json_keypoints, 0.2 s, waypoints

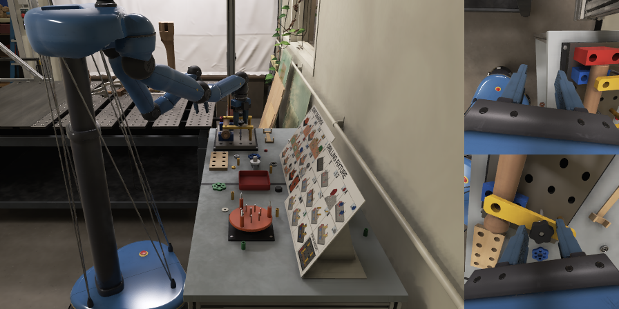R 641 94 130, 0 0 -100, 99 15 0, 46. L 533 355 132, 18 6 -98, 79 -60 11, 46. Base. Camera -221 -1578 798, 40 82 -41, 90 -44 0
{"right": {"points": [640.3, 93.8, 249.6, 608.0, 88.7, 129.5, 673.3, 99.0, 129.7]}, "left": {"points": [511.2, 347.2, 249.3, 559.6, 334.7, 135.2, 507.3, 374.7, 127.9]}, "base": [0.0, 0.0, 0.000]}

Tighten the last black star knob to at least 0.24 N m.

{"right": {"points": [639.7, 93.9, 250.2, 613.6, 74.3, 130.1, 666.4, 114.0, 130.3]}, "left": {"points": [511.1, 347.0, 249.4, 559.5, 334.5, 135.4, 507.2, 374.6, 128.0]}, "base": [0.0, -0.1, 0.000]}
